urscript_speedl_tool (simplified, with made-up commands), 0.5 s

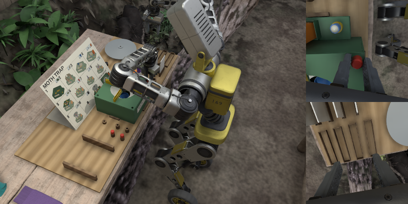R 34 1072 1476, 0 100 0, -92 0 39, 55. L 12 1143 1129, 0 100 0, 78 0 -62, 22. Base. Camera 1289, 2 76 65, 100 -3 0

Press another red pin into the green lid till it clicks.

right: speedl(in_tool([0.000, 0.000, 0.000, 0.00, 0.00, 0.00]), a=5)
right: rq_move(127)
left: speedl(in_tool([-0.005, -0.001, -0.034, 0.00, 0.00, 0.00]), a=5)
left: rq_move(189)
set_base([0.000, 0.000, 0.000])
